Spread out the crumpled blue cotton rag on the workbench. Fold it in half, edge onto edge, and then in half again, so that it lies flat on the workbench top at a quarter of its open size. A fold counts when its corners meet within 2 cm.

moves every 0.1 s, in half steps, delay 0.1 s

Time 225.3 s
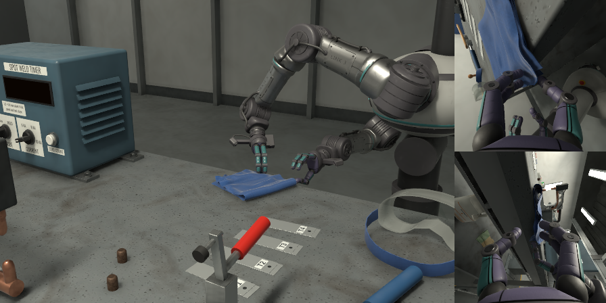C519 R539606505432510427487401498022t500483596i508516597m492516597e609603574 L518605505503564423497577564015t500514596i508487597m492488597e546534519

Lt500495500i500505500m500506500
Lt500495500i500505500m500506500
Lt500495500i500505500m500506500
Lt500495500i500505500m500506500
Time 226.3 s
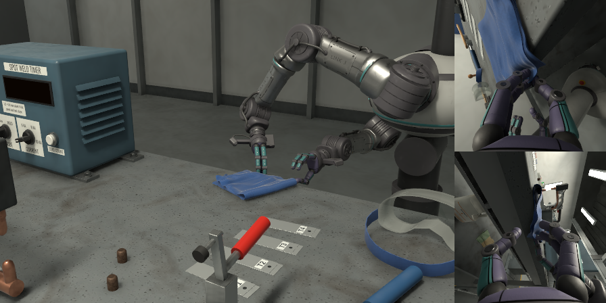C519 R539606505432510427487401498022t500483596i508516597m492516597e609603574 L518605505503564423497577564000t500504597i508496598m492500598e546534519

Lt500482489i500516492m500516492
Li500516492
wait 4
R496500501 L499482496517498500500
R494500502 L497464491533494503500
R493500503498498501500 L496458484540492504500
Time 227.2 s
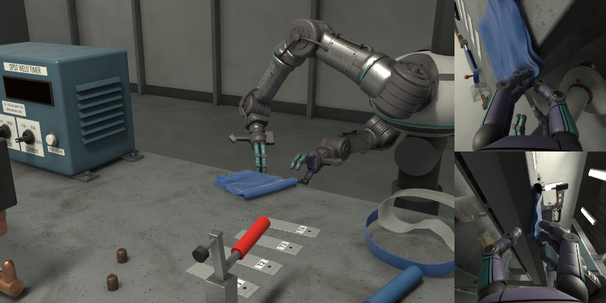C519 R539606505432510427487401498022t500483596i508516597m492516597e609603574 L518602505504570429496571570000t500504597i508496598m492500598e546531518

R489500506 L494460479542490504500
R486500509499496503500 L493464469543488506500
R483500511497494503500 L492468460541486508500
R479502512497494503500 L491470459541486508500
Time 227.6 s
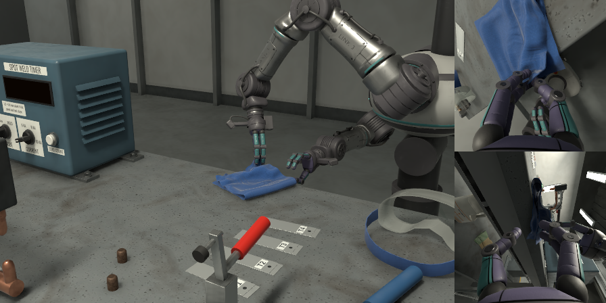C519 R536606507434508425488401499022t500483596i508516597m492516597e605600577 L516594500505589455487545588000t500504597i508496598m492500598e546515504

R475502514497494503500 L491470459541486508500
R477502513496494501500 L493470458541486508500
R480502514496494501500 L494472460540488509500e511476391
R481502511497494503500 L494478466533490507500e512488406
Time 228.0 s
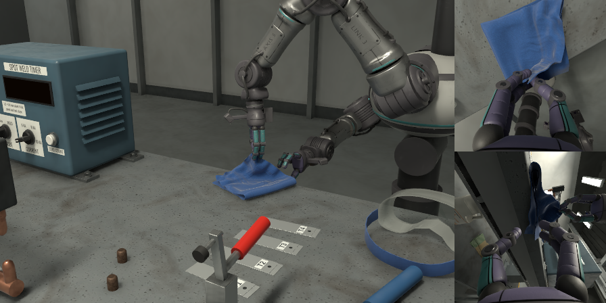C519 R531606510438505422490401502022t500483596i508516597m492516597e595589581 L514587490502599489474511596000t500504597i508496598m492500598e547504478

R483502511499494503500 L495484476525492504500
R490500508 L498490488513496501500
hold
hold
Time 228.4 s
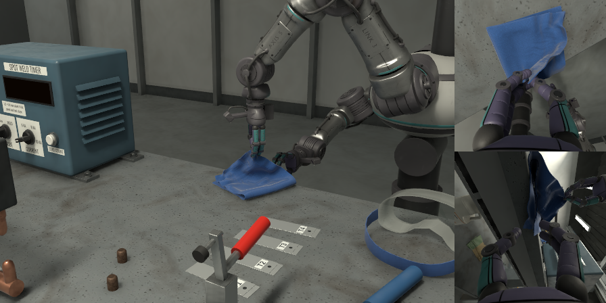C519 R528607512440504420491400502022t500483596i508516597m492516597e591585582 L514585487500600501471499596000t500504597i508496598m492500598e549503469

L500500500
hold
R495504498495504504500t500503499i500498499m500498499
R485512493487510511500t500507498i500494499m500494499
R478518491481514518500t500502500i500498500m500498500
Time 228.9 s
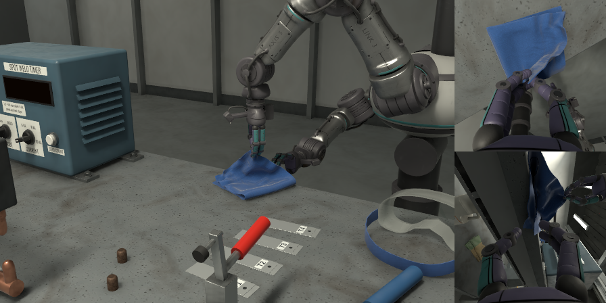C519 R527608511437498422495400507017t500486595i508514596m492514596e592588579 L514585487500600500471500596000t500504597i508496598m492500598e549503469

R475522490480516520500t500506498i500495499m500495499
R477520489482516520500t500498501i500502501m500502501
R479518491483516517500
R486514492488512513500
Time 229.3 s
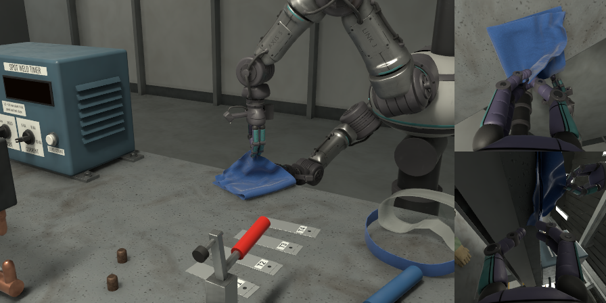C519 R521612509430478432511403521015t500487596i508513597m492513597e591594565 L514585487500600500471500596000t500504597i508496598m492500598e549503469

R494506496i500501500m500501500
R498502501498500501500t500499500
hold
hold
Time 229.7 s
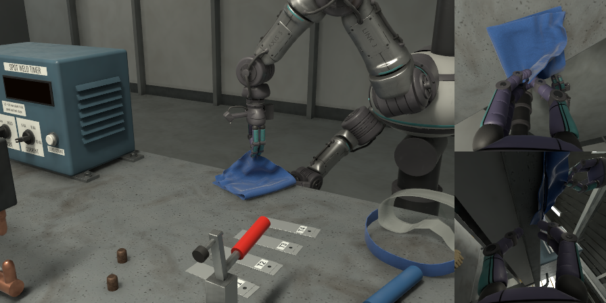C519 R520613509430474434514404523017t500485596i508514597m492514597e591594561 L514585487500600500471500596000t500504597i508496598m492500598e549503469

hold
R495498491
R489498481
R489496481500502500500
R493494486
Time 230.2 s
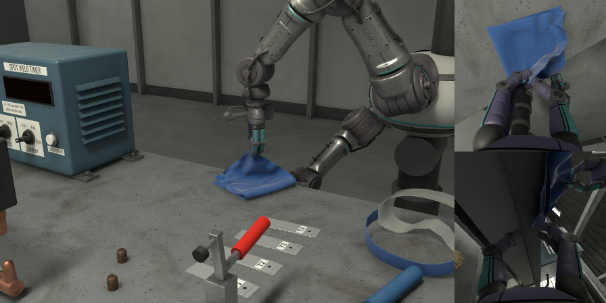C519 R519613507430474434514404523017t500485596i508514597m492514597e590593558 L514585487500600500471500596000t500504597i508496598m492500598e549503469

R497494491
R499496496
hold
hold
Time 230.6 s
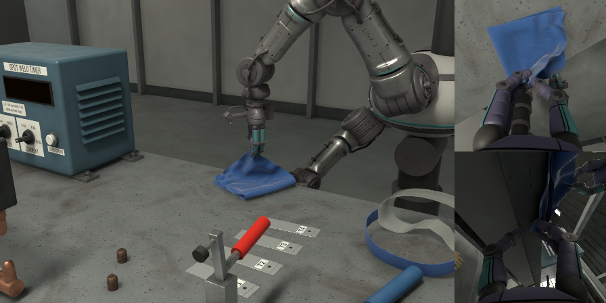C519 R518612505429474435514404523017t500485596i508514597m492514597e589593556 L514585487500600500471500596000t500504597i508496598m492500598e549503469

R500500500503498501500t500502500i500498500m500498500
R500498500t500505500i500495500m500495500
R503494501i500495500
R503494501t500505500i500495500m500495500
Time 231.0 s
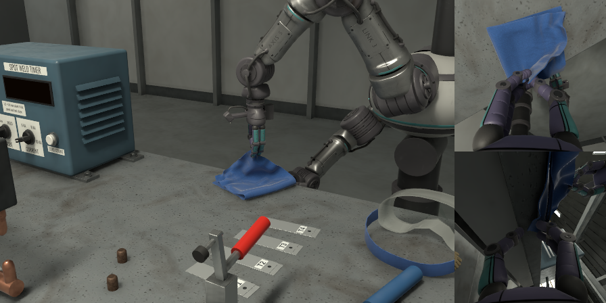C519 R518611505430474434514404522012t500488596i508511597m492511597e589593556 L514585487500600500471500596000t500504597i508496598m492500598e549503469

R500494500t500505500i500495500m500495500
R500494500t500505500i500495500m500495500
R501494502t500505500i500494500m500495500
Rt500505500i500494500m500494500
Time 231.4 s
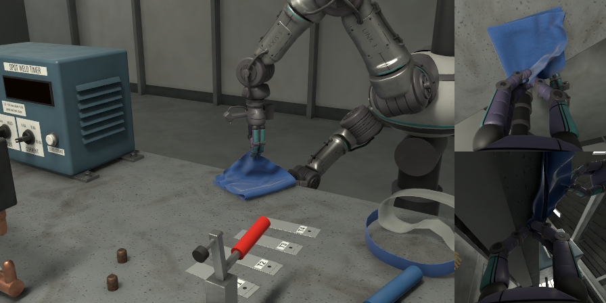C519 R518610505430474434514404522000t500494596i508505597m492505597e589593559 L514585487500600500471500596000t500504597i508496598m492500598e549503469

Rt500505500i500494500m500494500
R500498500t500505500i500494500m500494500
Rt500505499i500495499m500495499
Rt500506497i500494497m500494497
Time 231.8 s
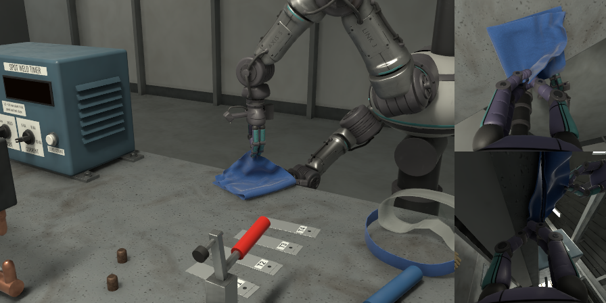C519 R518610505430474434514404522000t500497597i508501598m492501598e589593559 L514585487500600500471500596000t500504597i508496598m492500598e549503469

Rt500512493i500489494m500489494
Rt500516490i500486492m500486492
hold
Rt500513492i500489494m500489494
Rt500510494m500492496
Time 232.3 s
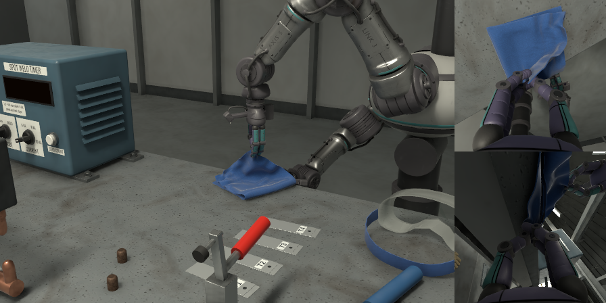C519 R518610505430474434514404522000t500504593i508495595m492495595e589593559 L514585487500600500471500596000t500504597i508496598m492500598e549503469

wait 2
Rt500508495m500493496
hold
R503500501t500503498i500499499m500498499
R506500504t500488503i500515503m500515503
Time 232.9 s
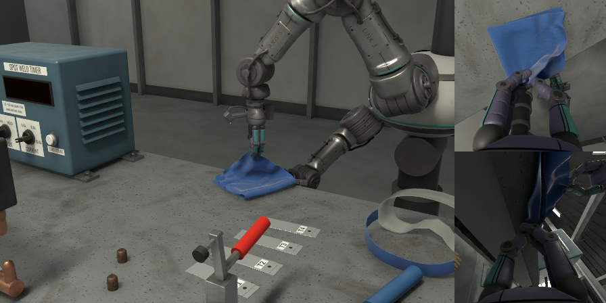C519 R518610505430474434514404522000t500506593i508494594m492494595e589593559 L514585487500600500471500596000t500504597i508496598m492500598e549503469

R508498510t500473503i500528503m500528503
R512498515t500469503i500530502m500530501
R512496515501500497500t500474503m500527502
R511494513505500492500t500486500i500514499
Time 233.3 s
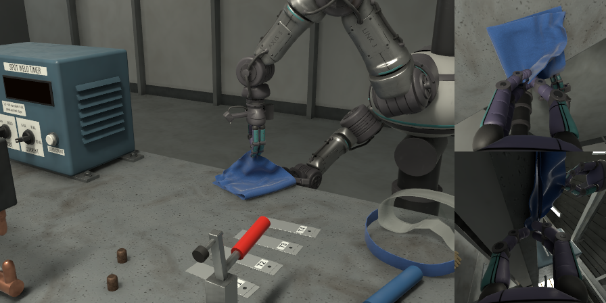C519 R520610507430474434514404522015t500487596i508513597m492513598e590593562 L514585487500600500471500596000t500504597i508496598m492500598e549503469

R509494512
Rt500496499
R503500503
Rt500499500
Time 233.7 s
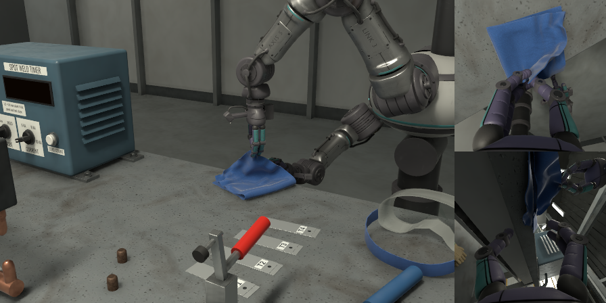C519 R522609509429479433511403520042t500473596i508527597m492526597e592593568 L514585487500600500471500596000t500504597i508496598m492500598e549503469

hold
hold
R499502498509498490500t500502500i500498500m500498500e505502507
R497506497515496484500t500506500i500494500m500494500
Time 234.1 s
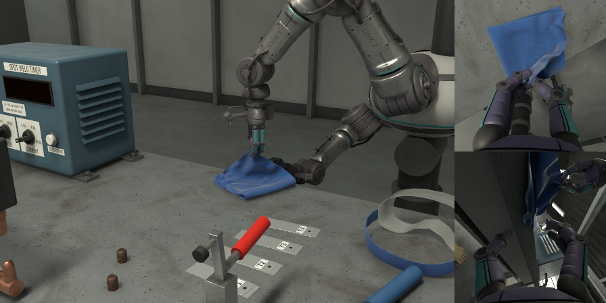C519 R522609509429480433510402519043t500472596i508527597m492527597e592594568 L514585487500600500471500596000t500504597i508496598m492500598e549503469

R497506497517496483500t500509500i500491500m500491500
R497506497516496486500t500511500i500489500m500489500
R497504499510498492500t500504499i500497500m500496499
R500502500503500497500t500501500
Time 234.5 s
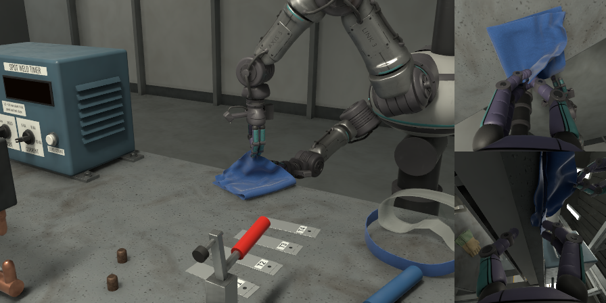C519 R521611508429496429498400507025t500482596i508518597m492518597e592592571 L514585487500600500471500596000t500504597i508496598m492500598e549503469

Rt500502500i500498500m500497500
Rt500503500i500498500m500498500
Rt500508498i500494499m500494499
Rt500499500i500499500m500501500
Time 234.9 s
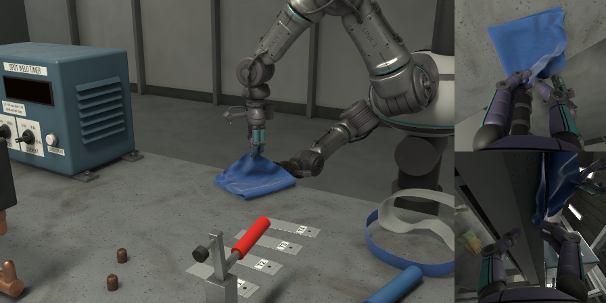C519 R521611508429497429497400507019t500485596i508516597m492515596e592592571 L514585487500600500471500596000t500504597i508496598m492500598e549503469

R497490497503500497500t500494500i500504500m500506500
R493478492506500493500
R489476487506500493500
R485484482505500496500m500502500
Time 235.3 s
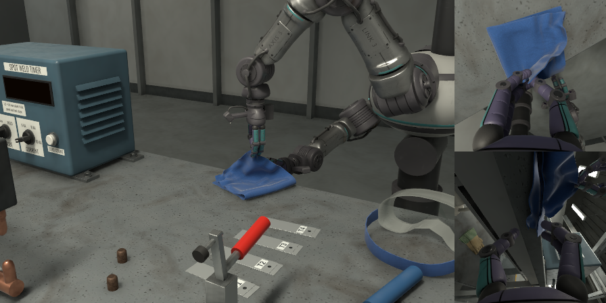C519 R520608507429502429493400504028t500480596i508519597m492520597e591591571 L514585487500600500471500596000t500504597i508496598m492500598e549503469

R486486484
R493482492
R501480497
R505482502
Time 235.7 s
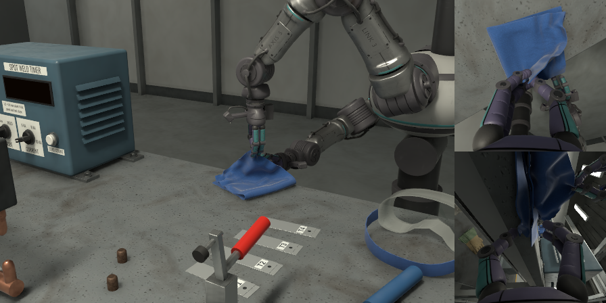C519 R518605505429503429493400502030t500479596i508520597m492520597e590590569 L514585487500600500471500596000t500504597i508496598m492500598e549503469

R504486505
hold
hold
R502500499498500501500
